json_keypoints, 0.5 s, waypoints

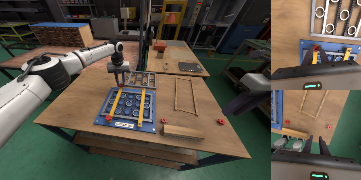R 359 -361 1026, 0 0 -100, 0 -100 0, 28. L 625 130 913, 0 0 -100, 14 -99 0, 27. Base. Head 3 45. Camera 151 4 1336, 71 4 -70, 5 -100 0
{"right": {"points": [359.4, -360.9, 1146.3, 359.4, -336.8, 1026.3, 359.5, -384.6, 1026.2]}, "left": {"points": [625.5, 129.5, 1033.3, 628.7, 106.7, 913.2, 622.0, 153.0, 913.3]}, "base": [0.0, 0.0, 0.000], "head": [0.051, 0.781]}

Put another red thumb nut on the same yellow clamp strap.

{"right": {"points": [359.7, -361.1, 1145.9, 359.7, -337.0, 1025.9, 359.8, -384.8, 1025.8]}, "left": {"points": [626.1, 128.5, 1033.2, 618.1, 123.2, 913.1, 634.6, 134.5, 913.2]}}
